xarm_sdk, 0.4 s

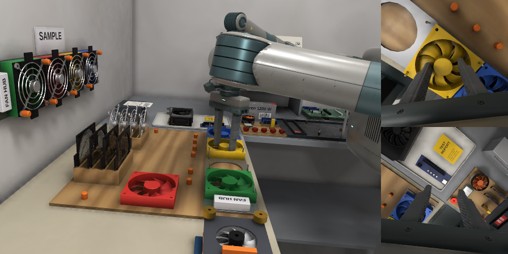R 465 -462 174, 0 1 -100, -87 -50 0, 56. L 483 -152 40, 0 0 -100, 71 -70 0, 56. Base. Camera 555 778 385, 5 -95 -30, -100 -7 6
right.set_servo_cartesian([464.9, -461.9, 174.3, -179.8, 0.2, -60.0])
right.set_gripper_position(373)
left.set_servo_cartesian([482.9, -151.9, 39.9, 180.0, 0.0, 45.3])
left.set_gripper_position(372)
base.move(0.0, 0.0, 0.0)

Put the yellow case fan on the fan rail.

right.set_servo_cartesian([463.8, -461.0, 175.5, -179.8, 0.1, -60.0])
left.set_servo_cartesian([481.5, -149.6, 66.0, 180.0, 0.0, 45.3])
left.set_gripper_position(373)
base.move(-0.1, 0.0, 0.0)
